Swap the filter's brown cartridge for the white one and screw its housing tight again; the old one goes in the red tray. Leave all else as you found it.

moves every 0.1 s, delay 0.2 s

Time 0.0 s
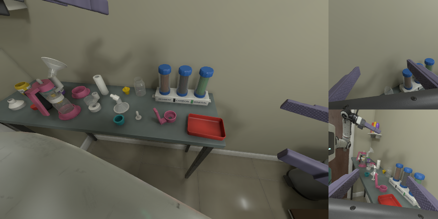C548 R561545282420507559559498581128e594601204 L455505340544529585588506453128e378543292

hold
R500498500 L500498500
R500491500e500491500 L500491500e500491500
R500483500e499483499 L500483500e501484501
R500478500e501478500 L500478500e500477500
R500475500e504477502 L500475500e497472496
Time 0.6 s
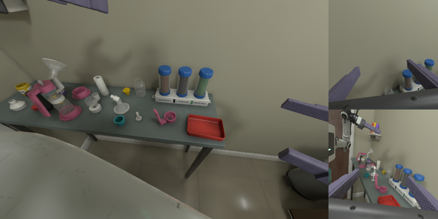C548 R560544282420507559559498581128e594601204 L455505340544529585588506453128e378543292

R500475500e503478502 L500475500e498474497
R500479500e500480501 L500479500e500479500
R500482500e499481499 L500482500e501483501
R500482500e499481499 L500482500e501483501
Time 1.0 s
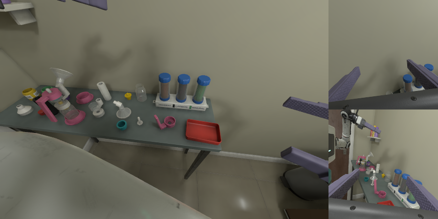C548 R560543282420507559559498581128e595600205 L455504340544529585588506453128e377541291

R500483500e497482499 L500483500e502485502
R500489500e495486497 L500489500e503491504
hold
hold
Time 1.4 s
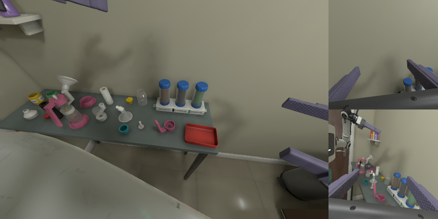C548 R560545282420507559559497581128e594602204 L455506340544529585588506453128e378543292

hold
hold
hold
B500500502
B502500510
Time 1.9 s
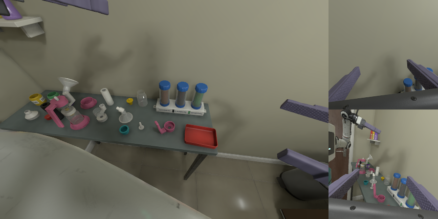C548 R561545282420507559559498581128e594601204 L455505340544529585588506453128e378543292

B505500523
B507500536
R499500501 L499500500 B509500547
B511501557
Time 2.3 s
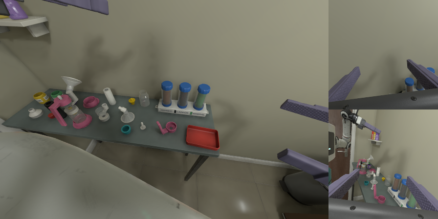C548 R561545282420507559559498581128e594601206 L455505340543529585588506453128e377543291

L499500500 B513501565
B514501570
R500500501 B514501572
B514501572
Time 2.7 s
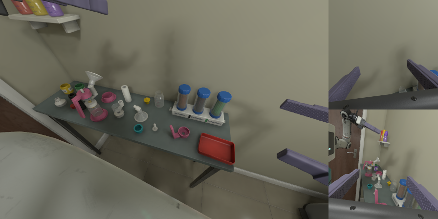C548 R560545282420507559559498581128e595601208 L455505340544529585588506453128e377544290

B514501570
B513501565
B511501557
B509500547
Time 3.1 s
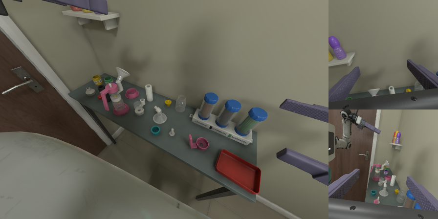C548 R560545282420507559559498581128e594601207 L455505340544529585588506453128e377544290

B507500536
R501500499 B504500524
L501500500 B502500511
L501500500
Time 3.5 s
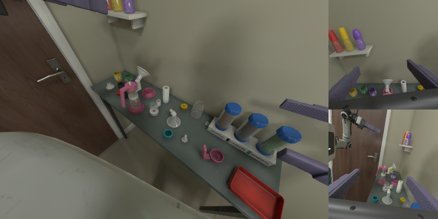C548 R560545282420507559559498581128e594601205 L455505340544529585588506453128e378544292

R501500499
hold
hold
hold
